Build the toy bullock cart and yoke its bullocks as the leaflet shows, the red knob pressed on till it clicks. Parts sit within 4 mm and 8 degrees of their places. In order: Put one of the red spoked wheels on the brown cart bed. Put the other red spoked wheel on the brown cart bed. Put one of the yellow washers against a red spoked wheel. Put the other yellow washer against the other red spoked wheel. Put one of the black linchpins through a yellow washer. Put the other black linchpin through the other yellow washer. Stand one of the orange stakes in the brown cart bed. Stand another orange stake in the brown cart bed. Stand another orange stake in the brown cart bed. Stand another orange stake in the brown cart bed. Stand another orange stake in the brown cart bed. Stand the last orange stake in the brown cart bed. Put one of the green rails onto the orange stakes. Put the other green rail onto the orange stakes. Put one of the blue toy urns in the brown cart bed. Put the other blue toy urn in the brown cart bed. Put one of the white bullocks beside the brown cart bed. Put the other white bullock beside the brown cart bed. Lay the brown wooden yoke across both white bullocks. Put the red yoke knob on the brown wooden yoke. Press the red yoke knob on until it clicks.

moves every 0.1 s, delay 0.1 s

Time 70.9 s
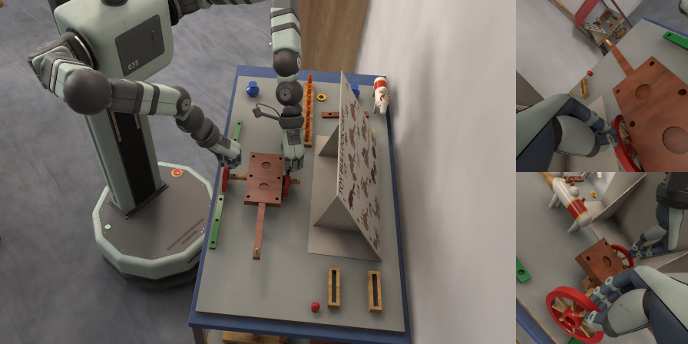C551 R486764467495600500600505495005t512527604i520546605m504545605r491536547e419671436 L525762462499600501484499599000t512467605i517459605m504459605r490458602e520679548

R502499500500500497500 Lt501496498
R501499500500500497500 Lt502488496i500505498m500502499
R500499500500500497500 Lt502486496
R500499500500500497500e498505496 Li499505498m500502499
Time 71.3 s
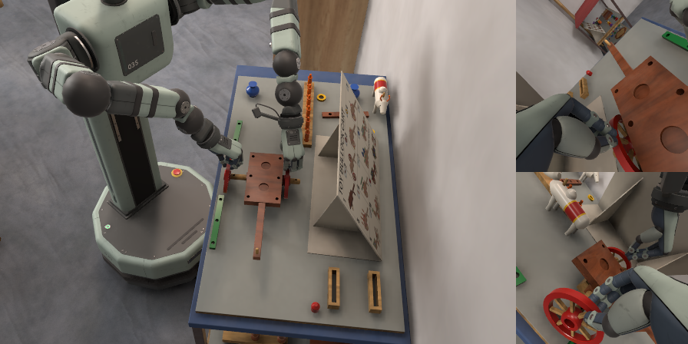C551 R487764467498600500600502495005t512527604i520546605m504545605r491536547e418672435 L524763463499600501484499599000t511466604i518461605m504459604r490458602e520679548

R499499501500500497500e497506495 Lt502489496i499504498
R499499501500500497500 Lt502493498i499502499m500501500
R499499500500500497500 Lt503490496i500504498m500502499
R500499500499500497500
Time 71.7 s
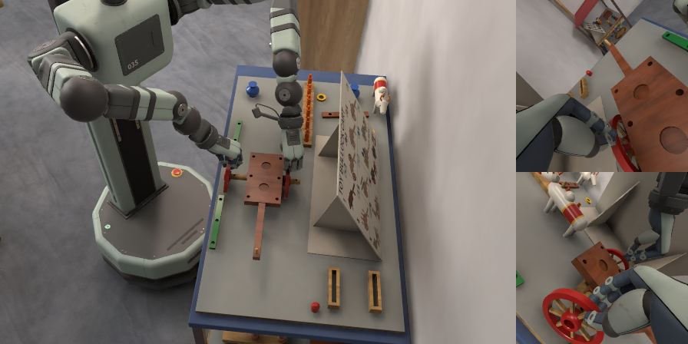C551 R487764467503600500600497495005t511527604i520546605m504545605r491536547e417673434 L524763462499600501484499599000t511465604i517460605m503459604r490458602e520679548

R500499500499500497500
R500499501500500496500 Lt502491497i499503499m500501500
R500499500500500496500 Lt503490497
R500499500500500496500
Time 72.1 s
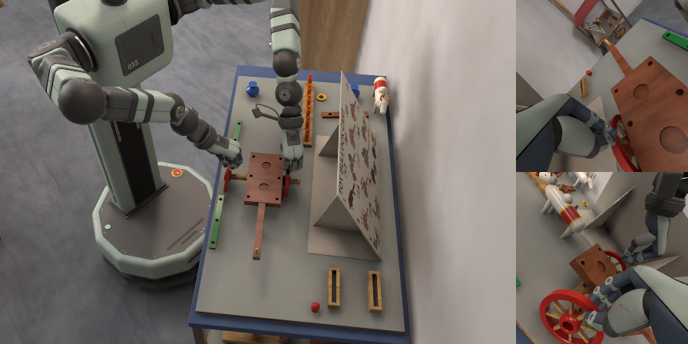C551 R487764467507600499600493495005t511527604i520546605m504545606r491536547e416674433 L524763462499600501484499599000t511465604i518460605m503460604r490458602e520679548

R500500500500500497500 Lt503488496i499505498m500502499
R503500500499500497500 Lt503490496
R507499500499500496500i498496499 Li500505498
R507499500500500496500
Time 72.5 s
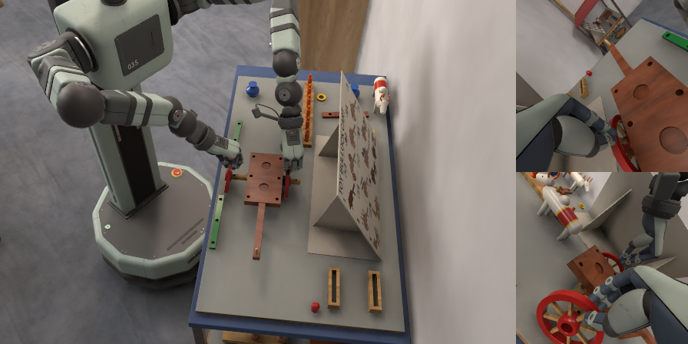C551 R489764466512599498599488495005t511527604i520546605m504545606r491536547e416676432 L524763462499600501484499599000t511465604i517459605m503460604r490458602e520679548

Lt503489496i500506497
R500499500
hold
Li499506498
